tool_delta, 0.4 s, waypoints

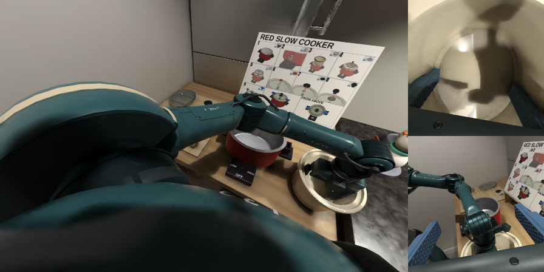R 485 162 108, -75 18 64, 65 0 76, 110. L 395 476 188, 3 100 6, 86 0 -50, 103. Base. Head 50 49. Camera 504, 0 75 66, 100 0 0

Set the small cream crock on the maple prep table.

R499501500500500500500 L498499509500499500507 B500500500
